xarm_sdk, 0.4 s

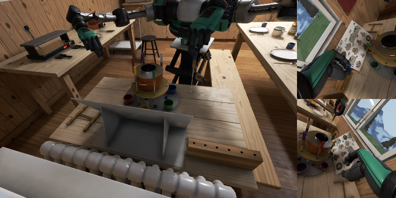R 656 -229 994, 6 24 -97, 26 93 25, 22, tips 15 28 124, 23 65 126, 6 65 125, -10 41 66, -22 39 59. L 542 216 1049, 0 1 -100, -96 29 1, 6, tips 15 -35 125, 24 -56 126, 6 -56 126, -10 -41 63, -21 -39 57. Base. Camera 1034 368 1261, -58 -47 -67, -58 81 -7
right.set_servo_cartesian([656.3, -228.6, 994.3, 165.4, -0.4, 164.7])
right.set_gripper_position(193)
right.move_thumb(14.8, 28.3, 124.2)
right.move_index(23.2, 65.2, 125.7)
right.move_middle(6.3, 65.0, 124.8)
right.move_ring(-9.9, 40.7, 65.5)
right.move_little(-21.6, 39.0, 59.0)
left.set_servo_cartesian([542.1, 216.2, 1048.9, 179.7, 0.8, -106.9])
left.set_gripper_position(52)
left.move_thumb(15.1, -35.1, 124.5)
left.move_index(24.0, -55.6, 125.7)
left.move_middle(6.3, -56.4, 125.9)
left.move_ring(-9.7, -40.5, 63.0)
left.move_little(-21.4, -39.1, 57.3)
base.move(0.0, 0.0, 0.0)

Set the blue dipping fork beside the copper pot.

right.set_servo_cartesian([656.6, -228.7, 994.0, 165.4, -0.4, 164.7])
right.move_thumb(14.7, 28.8, 124.6)
right.move_middle(6.3, 65.2, 124.9)
right.move_ring(-9.9, 40.7, 65.6)
right.move_little(-20.8, 38.6, 59.9)
left.set_servo_cartesian([511.8, 110.7, 1047.1, 179.7, 0.1, -118.2])
left.set_gripper_position(0)
left.move_thumb(15.1, -38.2, 123.7)
left.move_index(23.6, -54.5, 124.9)
left.move_middle(6.3, -54.5, 125.1)
left.move_ring(-9.8, -40.4, 62.8)
left.move_little(-21.1, -39.1, 57.8)
